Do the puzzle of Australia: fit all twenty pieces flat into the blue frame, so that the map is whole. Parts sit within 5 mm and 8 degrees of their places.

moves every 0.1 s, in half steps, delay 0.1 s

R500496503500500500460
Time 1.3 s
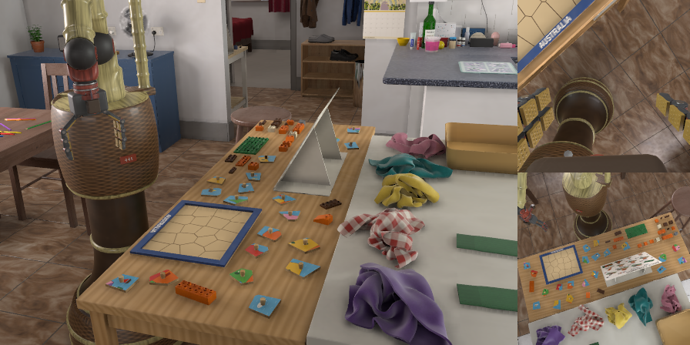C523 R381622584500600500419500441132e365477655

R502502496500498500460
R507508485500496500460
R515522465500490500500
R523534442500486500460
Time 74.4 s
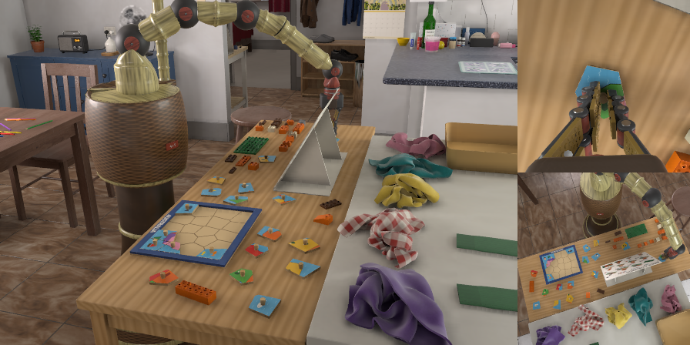C523 R570674765499600500400499496009e483547752

R488420496
R471402491
R450392481
R429398472
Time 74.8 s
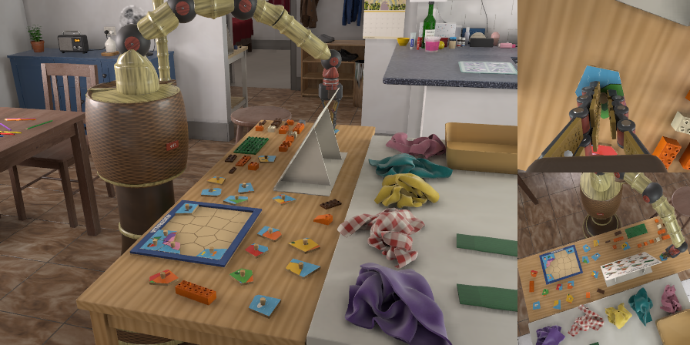C523 R568661765500600500400500496009e479534751

R404426457501502502500
R387454447
R379480436500502503500
R379490429
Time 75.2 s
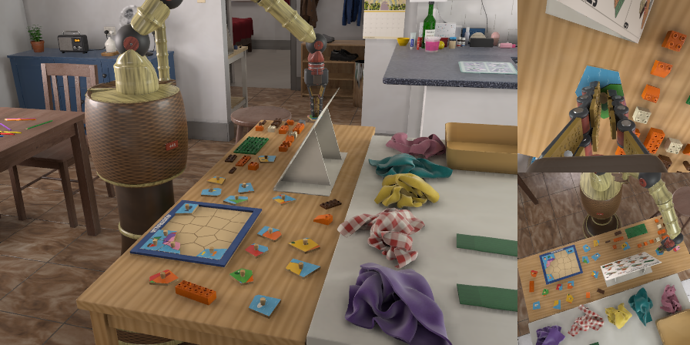C523 R551646757501600501400501496009e467511746

R380498420498502504500
R384498415500502503500
R391498408
R397496402500502503500
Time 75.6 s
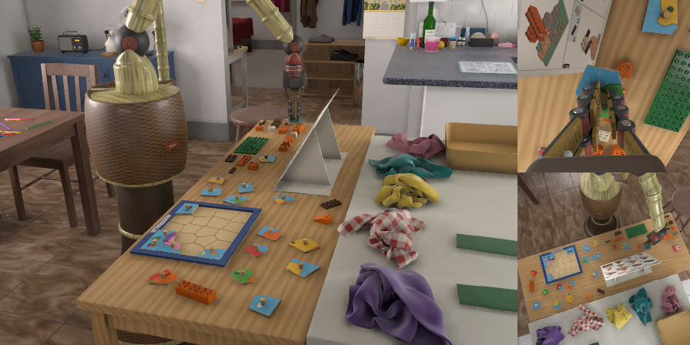C523 R528645742501600500400501497009e455498738

R404496394
R412496388498502501500
R418498384498502501500
R424498382
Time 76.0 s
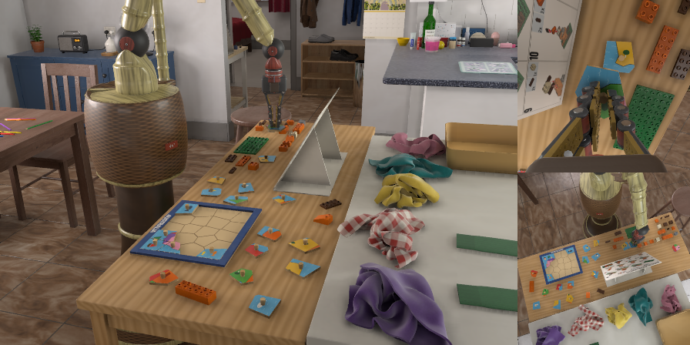C523 R508645721501600501400501499009e446491727

R431498377
R436496374497502502500
R442496369
R444498368498502501500
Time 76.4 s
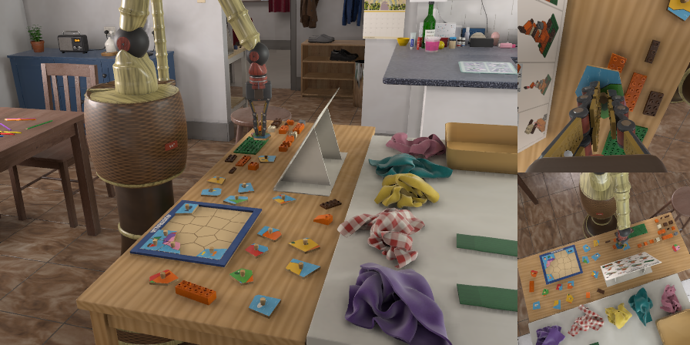C523 R494645696500600501400500500009e439488714

R450498366
R454496366
R458498363496502501500
R462496363
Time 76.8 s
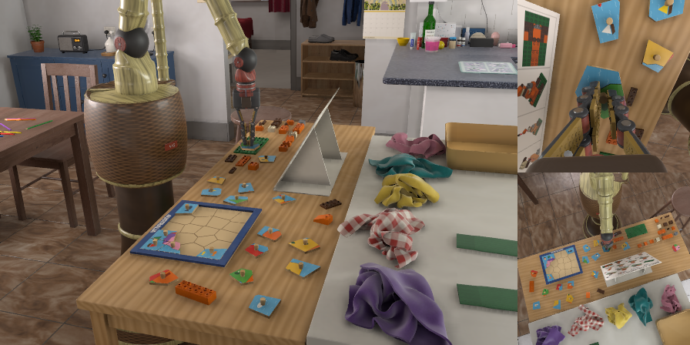C523 R484645669500600501400500501009e434489699

R464498362498502501500
R465496360498502501500
R465498360
R467496362
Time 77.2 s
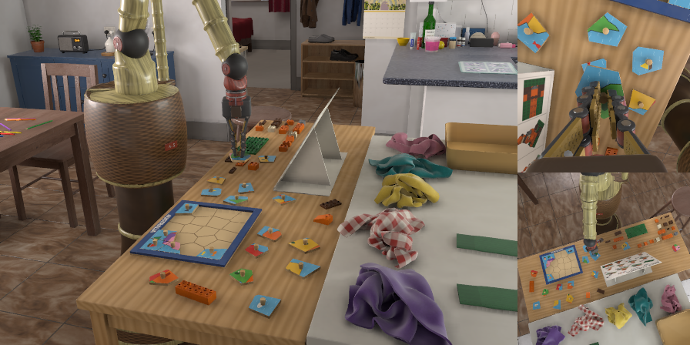C523 R477645642500600501400500502009e430493685

R467498362497502500500
R465496360
R464498362
R464498362497502502500
